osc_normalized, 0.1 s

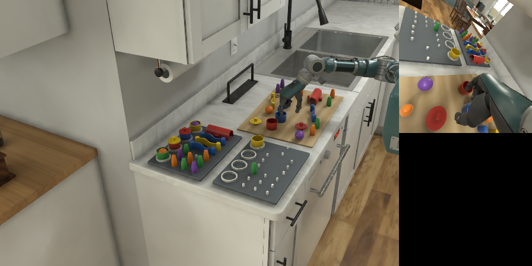R 526 -188 85, 1 0 -100, 66 75 1, 38, tips 15 11 124, 15 83 125, 6 43 74, -10 41 66, -21 40 59. Base. Camera -31 1332 955, 48 -71 -52, -84 -53 -5

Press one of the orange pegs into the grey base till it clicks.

[-0.032, -0.140, -0.001, 0.002, -0.001, 0.007, 0.22, 0.000, 0.000, 0.000, 0.000, 0.000, 0.000, 0.000, 0.000, 0.000, 0.000, 0.000, 0.000, 0.000, 0.000, 0.000, 0.000, 0.000, 0.000]
